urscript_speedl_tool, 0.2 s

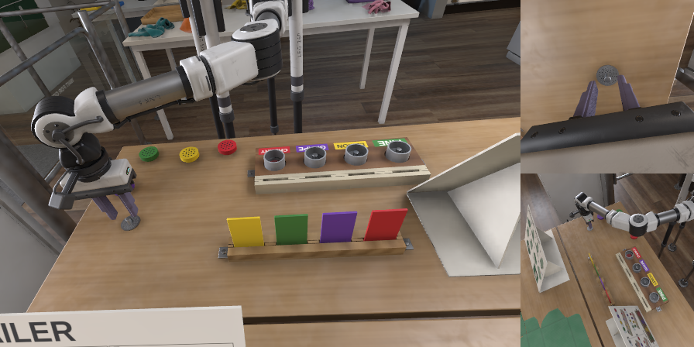R -333 434 375, 0 100 1, -99 0 -12, 34. Base. Camera 478, -6 68 73, 100 9 0

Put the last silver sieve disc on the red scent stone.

speedl(in_tool([-0.001, 0.001, 0.031, 0.00, 0.00, 0.00]), a=5)
rq_move(177)
set_base([0.000, 0.000, 0.00])
